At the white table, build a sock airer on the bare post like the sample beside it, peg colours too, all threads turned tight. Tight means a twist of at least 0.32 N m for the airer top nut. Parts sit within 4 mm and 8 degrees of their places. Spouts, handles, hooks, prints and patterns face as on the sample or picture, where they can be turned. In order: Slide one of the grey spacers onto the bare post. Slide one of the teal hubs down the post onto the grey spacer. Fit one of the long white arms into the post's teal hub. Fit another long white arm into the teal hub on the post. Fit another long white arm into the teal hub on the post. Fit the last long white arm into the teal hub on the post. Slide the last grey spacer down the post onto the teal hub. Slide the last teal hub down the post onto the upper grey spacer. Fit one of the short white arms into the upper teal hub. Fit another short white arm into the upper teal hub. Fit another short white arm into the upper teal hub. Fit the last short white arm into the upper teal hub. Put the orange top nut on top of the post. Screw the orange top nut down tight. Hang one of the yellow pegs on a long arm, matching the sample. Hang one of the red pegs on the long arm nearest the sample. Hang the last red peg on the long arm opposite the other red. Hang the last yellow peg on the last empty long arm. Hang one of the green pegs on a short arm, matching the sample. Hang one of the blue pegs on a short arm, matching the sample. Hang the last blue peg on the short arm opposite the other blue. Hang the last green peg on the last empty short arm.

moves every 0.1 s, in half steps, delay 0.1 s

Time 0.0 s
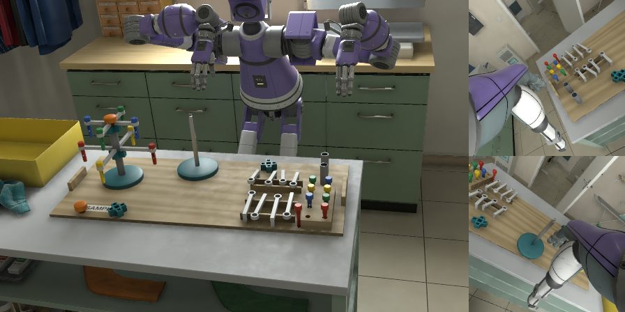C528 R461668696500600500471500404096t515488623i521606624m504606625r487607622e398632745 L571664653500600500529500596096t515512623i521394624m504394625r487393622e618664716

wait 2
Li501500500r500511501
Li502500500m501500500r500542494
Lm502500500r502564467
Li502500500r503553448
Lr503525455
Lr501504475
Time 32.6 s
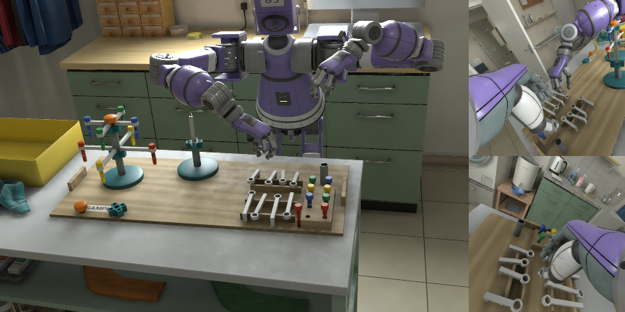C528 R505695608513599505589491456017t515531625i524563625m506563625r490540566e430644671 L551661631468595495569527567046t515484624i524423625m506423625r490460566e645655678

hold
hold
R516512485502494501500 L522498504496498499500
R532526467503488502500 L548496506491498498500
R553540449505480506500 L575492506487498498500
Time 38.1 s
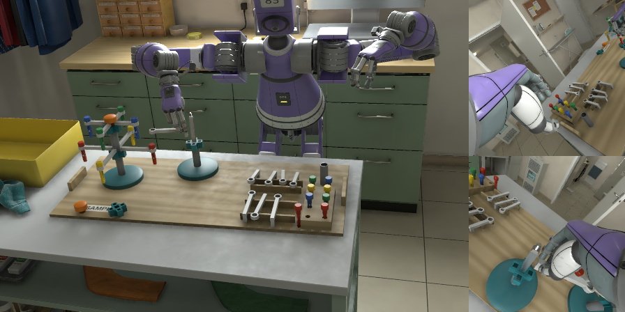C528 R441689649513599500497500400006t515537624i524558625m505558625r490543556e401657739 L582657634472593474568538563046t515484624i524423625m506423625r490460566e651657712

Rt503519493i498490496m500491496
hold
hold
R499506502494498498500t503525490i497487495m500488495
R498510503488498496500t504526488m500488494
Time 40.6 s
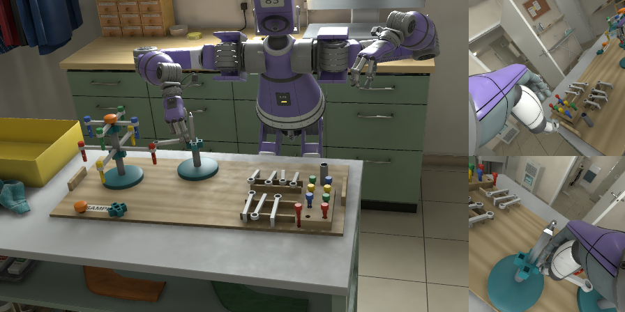C528 R442698650515599494496495400005t515538624i524558626m507558625r490543556e402661744 L582657634472593474568538563046t515484624i524423625m506423625r490460566e651657712

R500510500
hold
hold
hold
R500504500t503525489i497486494m498486493 L481510488501504498500t500495500i500506500m500506500
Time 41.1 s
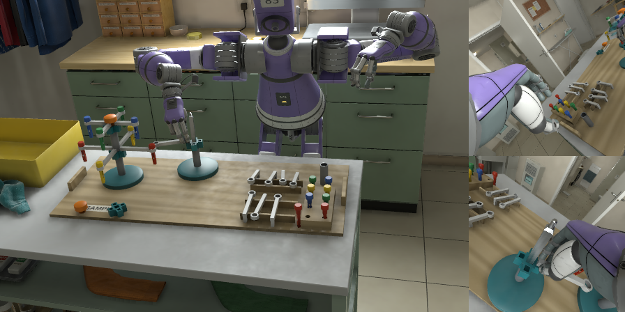C528 R442699650515599494496495400005t515538624i524558626m507558625r490543556e402661744 L582657634472593474568538563046t515484624i524423625m506423625r490460566e651657712

R500500500t502519493i498489496m498489495 L461520476501510496500t500489500i500511500m500511500
R500500500t501507498i499496499m499496499 L438532459502516491500t500488500i500512500m500512500
Rt500499500i500501500m501501500 L426540452503520490500t500490500i500506500m500505500
R500500500i500502500m501502500 L418544449503522490500t500497500i500504500m500505500
Rt500499500i500502500m501502500 L413546446500524490500t500497500i500502500
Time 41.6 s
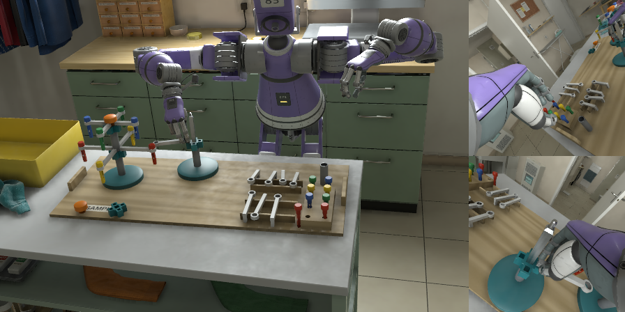C528 R442699650515599494496495400007t515536624i524558626m507559626r490543556e402661744 L571662627475594478576533556023t515472624i524435626m506434625r490460566e650655696

R500496500t500498500i500502500m500502500 L410546443498524489500t500498499i500503499m500503499
R498490499t500497500i500504500m500503500 L413546443498524489500t500499500i500501500m500501500
R497472500499498502500i500503500 L415546444498524489500t500498500i500502500m500502500
R493454502496496502500t500498500m500501500r500499504 L413546446498524489500t500494499i499503499m500504499r500500498
R480438507490488503500t500496500i500503500m500503500r500497506 L415546447496522489500t500500501i500499500m500499500r501500500e426510412
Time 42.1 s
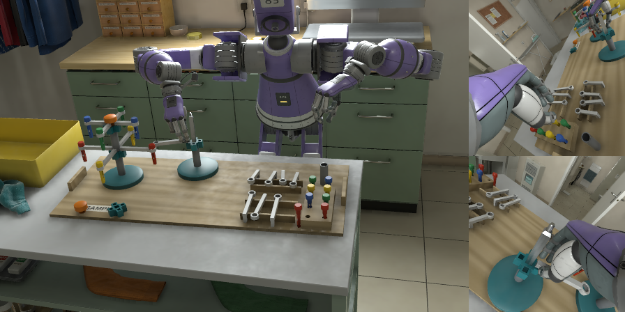C528 R442696650514599494497495400015t515533624i524563626m507563625r490543556e402660744 L548675612480597484589525538017t515469624i524437625m506437625r490460566e638659665

R464428515485482506500t500496500m499502500r500498508 L413548446496524489500t500501500i500498500m500498500r500500501
R456422529480476507500 L413548446496524489500r500500501
R458422543480474507500r500500504 L413552446496524489500
R465420557478474506500 L417550448494522491500t500501500
R472420564478474506500r500500502e520520550 L417552448494522491500
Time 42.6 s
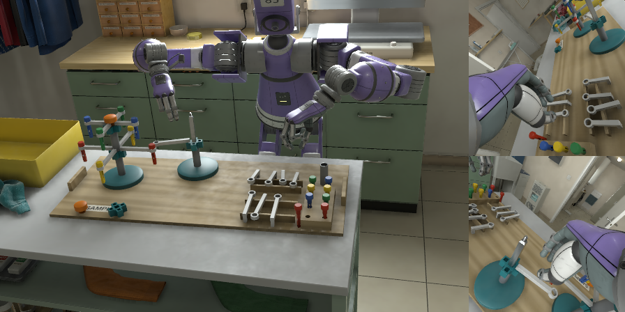C528 R433677655511598483513481403022t515529624i524566626m506565626r490540564e404664753 L526687598487598485597515517017t515469624i524437625m506437625r490460566e617664644

R477424565478476503500e521514548 L417554448494524491500
R477434558480478503500e517510538 L415554447493524490500
R481448546484482501500e512508524 L417556448493524490500
R486464532490486500500 L420554450492524491500
R492478517 L426552452493522492500
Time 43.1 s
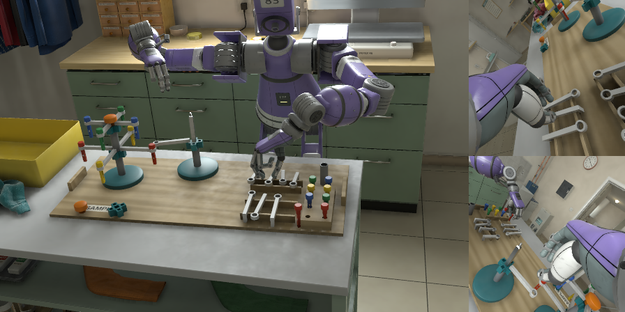C528 R427659670513594467533465412022t515529624i524566626m506565626r490540566e409668764 L505702585493598484600507495018t515469624i524437625m506437625r490460566e589668633

L432556457493520492500
R498502499500500500500 L449548467494514495500
L467536478494510498500
L487518488496504499500
L496506495
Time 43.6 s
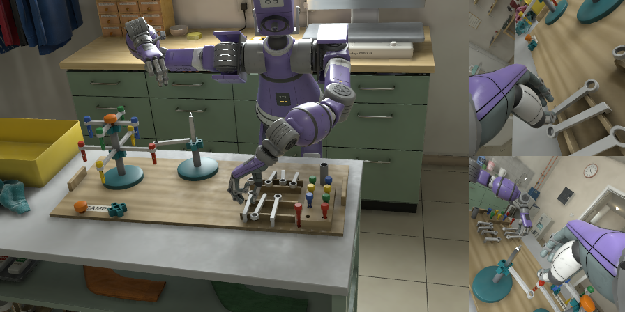C528 R426657672514593465536463415022t515529624i524566626m506565626r490540566e409668764 L490714575495598481598501479018t515469624i524437625m506437625r490460566e562670632

hold
hold
R500500500 L500508500
L500518500
L500524500501500498500
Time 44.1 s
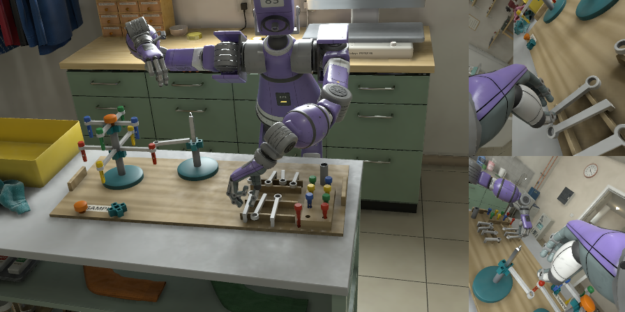C528 R426657672514593465536463414022t515529624i524566626m506565626r490540566e409668764 L489716575495598480598500478018t515469624i524437625m506437625r490460566e560670633

L500522500
L500516500
L500508500t500498500i500502500m500502500
L500504500t500496500i500504500m500505500
Lt500496500i500504500
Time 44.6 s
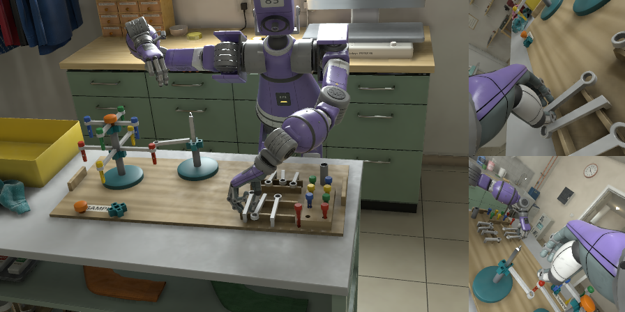C528 R426657672514593465536463414022t515529624i524566626m506565626r490540566e409668764 L489720575496598480598500478016t515469624i524437625m506437625r490460566e559672633

Lt500496500i500505500m500505500
Lt500496500i500505500m500505500
Lt500501500i500505500m500502500
Lt500495499i500501499m500502499
Lt501487496i499504498m499504497r500500497
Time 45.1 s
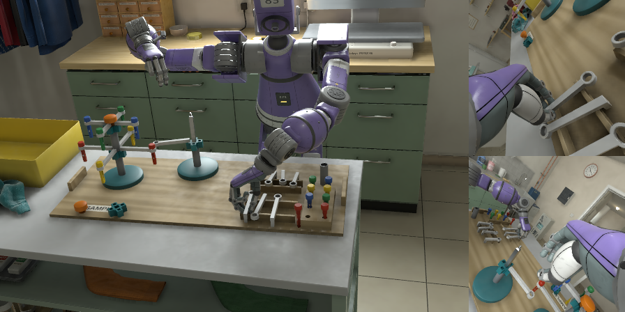C528 R426657672514593465536463414022t515529624i524566626m506565626r490540566e409668764 L489721575496598480598500478009t515467625i524443626m506443626r490460566e559672633

Lt502479492i498506497m499507496
L500498500t502480492i498508497m499508496r500500497
L500484500i498510497m500510496r500500497
L499466502500498500500i498511496r500500497
L495458514498494499500t502482494r500500497e526478492
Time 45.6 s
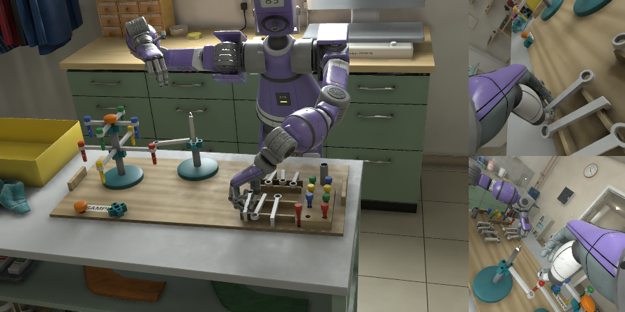C528 R426657672514593465536463414022t515529624i524566626m506565626r490540566e409668764 L489719575496598480598500478006t515463624i523442626m506442625r490460562e559672633

L489458532500492497500r500500497
L484458558501492498500
L479456579501492498500t502481493r500499497
L474456595501494498500
L472456601503496500500e532474497
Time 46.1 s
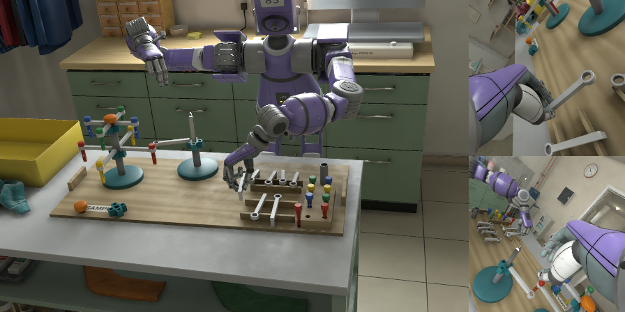C528 R426657672514593465536463414022t515529624i524566626m506565626r490540566e409668764 L485707588499598479599498485006t515464624i523443625m507443625r490459557e569667631

L471458603503496500500i499509496r500499499
L471460603
L472464601501496498500
L472462604i498509497r500499499
L472464604501496498500
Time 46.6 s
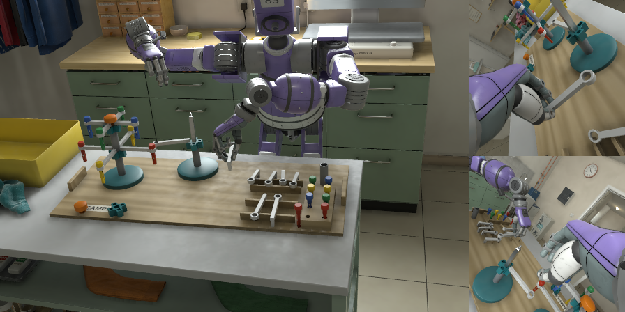C528 R426657672514593465536463414022t515529624i524566626m506565626r490540566e409668764 L478697614501598480599497489006t515464624i524443625m507443625r490458556e573661631

L472462601e479464502
L472464601503496500500e470464503
L470464605e461462506
L468468601501496498500
L463468600
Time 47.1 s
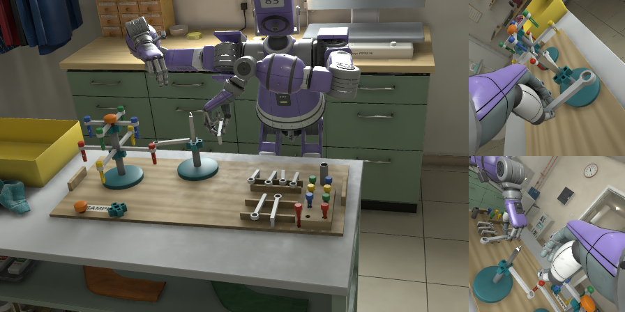C528 R426657672514593465536463414022t515529624i524566626m506565626r490540566e409669764 L470688640502598480600497492006t515464624i523442625m507443625r490457555e567652631

L459474592
L453480580502498501500
L447492558
L443504537e442474524
L443520513500498500500e454464525
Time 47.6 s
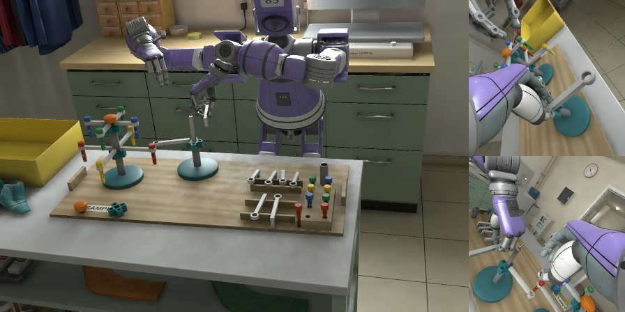C528 R426657672514593465536463414022t515529624i524566626m506565626r490540566e409668764 L458683660502598481600496494006t515464624i523442625m507443625r490457555e550645636

L445530497500496500500e459470525
L462534491501492498500e470488517
L477528490501490498500e480498510
L492516494
hold
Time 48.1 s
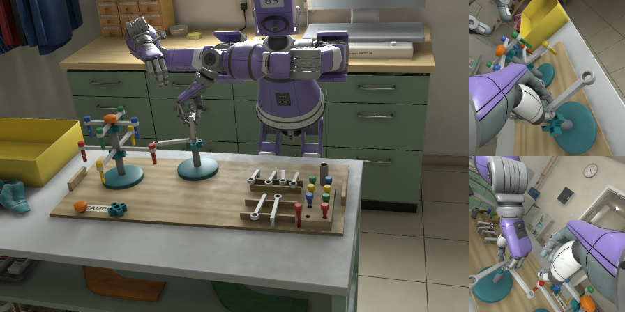C528 R426657672514593465536463414022t515529624i524566626m506565626r490540566e409669764 L448690660505598481600495499006t515464624i523442625m507443625r490457555e540640641

hold
hold
L501500498503506500500
L501502498507514500500
L502504497509516502500
